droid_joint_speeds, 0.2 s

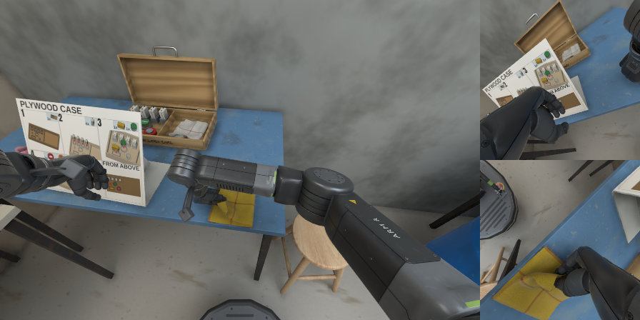R joints 72 -6 -83 76 49 -98 -11, 445 62 23, 19 -71 -68, 18 71 -68, 0, tips 13 40 124, 23 50 125, 3 51 127, -12 47 122, -27 49 109. L joints 91 91 -81 137 64 -71 55, 377 343 176, 0 0 -100, -100 -8 0, 17, tips 15 -31 124, 21 -63 125, 4 -62 125, -13 -63 122, -28 -65 109. Torso joints 251. Base. Head 0 42. Camera 113 3 561, 69 0 -72, 0 -100 0

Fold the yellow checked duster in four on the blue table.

[0.11, -0.04, -0.04, -0.03, 0.12, 0.01, 0.04, 1.00, -0.003, -0.034, 0.007, 0.000, 0.040, 0.013, 0.001, 0.033, 0.008, -0.005, 0.030, 0.000, -0.006, 0.021, 0.000, 0.00, 0.00, 0.00, 0.00, 0.00, 0.00, 0.00, 0.82, 0.000, 0.000, 0.000, 0.000, 0.000, 0.000, 0.000, 0.000, 0.000, 0.000, 0.000, 0.000, 0.000, 0.000, 0.000, 0.000, 0.000, 0.000, 0.00, 0.00, 0.00]
